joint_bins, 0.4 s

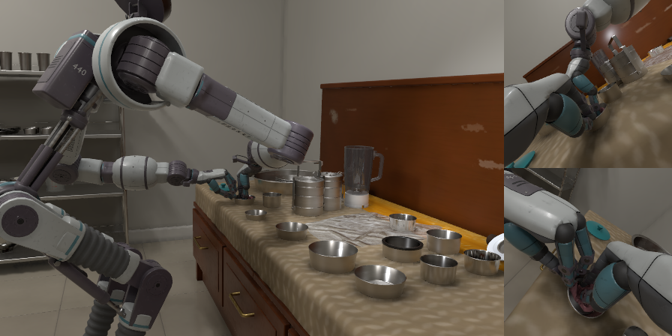R joints 98 17 -87 84 68 -45 0, 723 187 584, -5 2 -100, 39 92 0, 0, tips 21 39 152, 30 59 153, 6 56 152. L joints 29 43 -22 116 -3 -17 40, 670 200 603, 59 -23 -77, -71 30 -63, 0, tips 19 -50 152, 32 -62 155, 5 -64 156. Torso joints 288. Base. Camera -407 -1282 1012, 62 77 -16, 78 -62 1

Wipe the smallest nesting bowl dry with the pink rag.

127 133 128 134 127 128 129 0 128 128 128 128 128 128 128 128 128 128 128 128 128 128 128 128 0 128 128 128 128 128 128 128 128 128 128 128 128 128
